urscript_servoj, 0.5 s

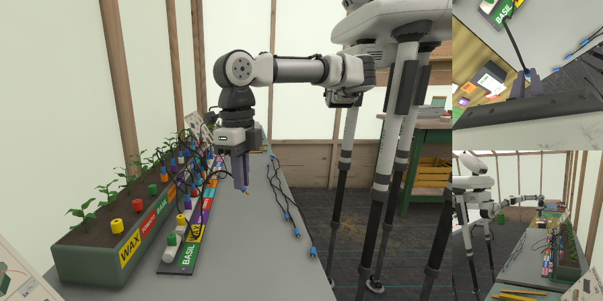R joints -78 101 99 51 -102 -92 55, 638 540 215, -6 2 -100, -47 -89 1, 12. Torso joints 684. Base. Camera 630 975 413, 9 -96 -28, -100 -8 -2
servoj([-1.3626, 1.7665, 1.7270, 0.8985, -1.7742, -1.6141, 0.9646])
rq_move(226)
set_torso([0.684])
set_base([0.000, 0.000, 0.0000])

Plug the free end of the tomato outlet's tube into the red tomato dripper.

servoj([-1.2780, 1.7423, 1.6352, 0.7878, -1.8434, -1.5118, 0.6607])
rq_move(254)
